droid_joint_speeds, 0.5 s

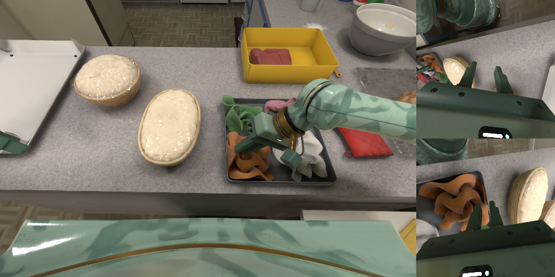R joints 63 54 -77 132 97 -71 91, 326 -91 83, -1 55 -84, -3 84 55, 18. L joints 54 109 -49 131 145 -88 20, 276 372 203, 1 -35 -94, 47 83 -30, 40. Torso joints 379. Base. Head 0 60. Camera 118 0 499, 50 0 -87, 0 -100 0

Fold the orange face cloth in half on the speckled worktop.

[-0.11, -0.16, -0.07, -0.07, -0.24, 0.04, 0.08, 0.84, 0.00, 0.00, 0.00, 0.00, 0.00, 0.00, 0.00, 0.64, 0.000, 0.000, 0.000, 0.000, 0.00, 0.00]
